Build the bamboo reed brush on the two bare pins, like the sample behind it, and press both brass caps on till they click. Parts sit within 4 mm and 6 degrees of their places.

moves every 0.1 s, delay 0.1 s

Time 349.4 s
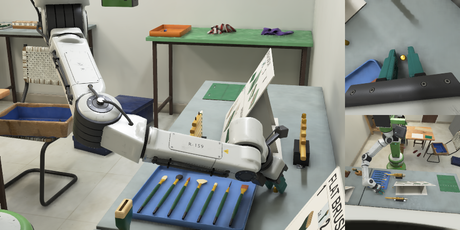C519 R568644522545576546571500430024e460586487

R500500500500500500476
hold
hold
hold
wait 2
R499494501
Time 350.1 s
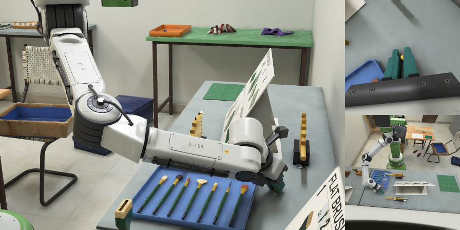C519 R568644522545576546571500430011e460586487

R498488503500499500500
R493480508500498500500
R487474516500496500500
R479471526500494500500
R473472534500491501500
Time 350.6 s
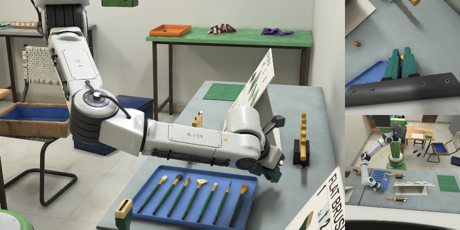C519 R565637526544576547573500432011e458582484

R468474538500490501500
R467476539500490500500
R466477538500489500500
R465477537501489500500
R464478538501489500500
